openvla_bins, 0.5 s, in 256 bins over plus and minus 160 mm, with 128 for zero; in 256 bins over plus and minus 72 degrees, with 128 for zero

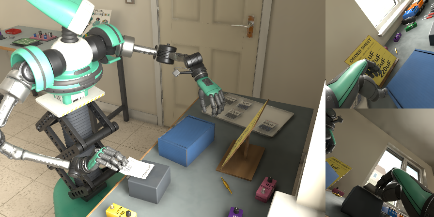R -137 194 1104, 91 31 -26, 12 -82 -55, 0, tips 16 43 123, 21 52 125, 5 52 125, -12 49 121, -27 49 109. L 190 11 1271, 12 92 38, -52 -26 81, 46, tips 15 -16 124, 21 -77 125, 4 -77 125, -12 -78 121, -27 -80 109. Base. Camera 1598, -4 -87 -49

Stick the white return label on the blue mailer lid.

115 90 112 129 125 131 0 128 128 128 127 126 127 128 127 127 128 128 128 128 128 128 128 128 128 128 128 128 123 128 128 128 128 128 128 128 128 128 128 128 128 128 128 128 128 128 128
